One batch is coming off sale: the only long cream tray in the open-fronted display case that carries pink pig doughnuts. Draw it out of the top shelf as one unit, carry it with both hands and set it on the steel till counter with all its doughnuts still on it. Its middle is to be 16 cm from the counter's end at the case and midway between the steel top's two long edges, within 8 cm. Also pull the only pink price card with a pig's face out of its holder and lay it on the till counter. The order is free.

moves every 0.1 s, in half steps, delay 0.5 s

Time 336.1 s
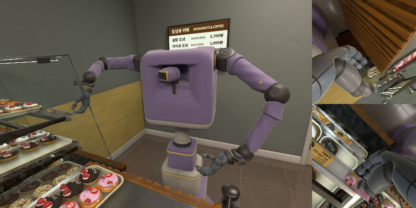C518 R383573471454536418513593533016t515524605i526556607m507556607e404515569 L544625412407464501536407499053t517494605i526425606m507425606e625554425

R510502501472498522500
R508502499470494520500
R506504498470490520500
R506506496470488520500
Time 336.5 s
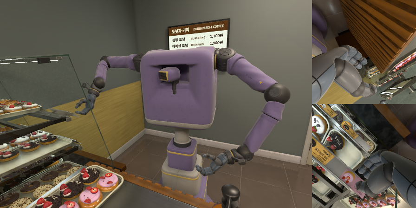C518 R386573473452508413497599511017t516523605i526557607m507557607e407515574 L544625412407464501536407499053t517494605i526425606m507425606e625554425

R504510494470486520500
R503514492472486520500
R503516492472486520500e477518444
R501518490469486518500
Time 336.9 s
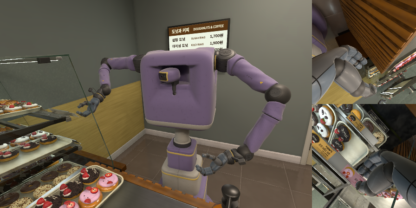C518 R388574473456482412482598489017t516524605i526557607m507557607e406519573 L544625412407464501536407499053t517494605i526425606m507425606e626554425

R501522486469486518500
R501524484472486520500
R499524482472486520500e493550434
R499520482473486516500e500552444
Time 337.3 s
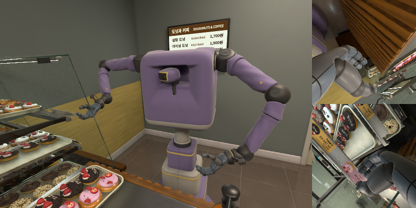C518 R389577471469457415470589466017t516524605i526557607m507557607e402523564 L544625412407464501536407499053t517494605i526425606m507425606e625554425

R499514484479490512500
R497502488487494509500
R497492492
R498488494
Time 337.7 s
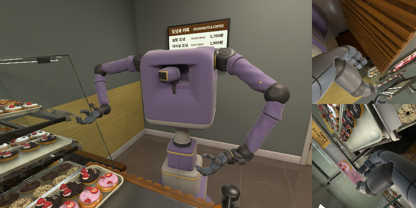C518 R389582468486435425463574443017t516524605i526557607m507557607e399532549 L544625412407464501536407499053t517494605i526425606m507425606e625554425

hold
hold
hold
R504492496
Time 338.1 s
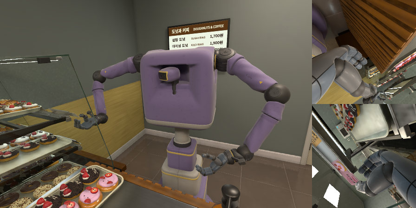C518 R389584465497425434462561431017t516524605i526557607m507557607e399537542 L544625412407464501536407499053t517494605i526425606m507425606e625554425

R505484490
R501480488
R497478490
R495480490
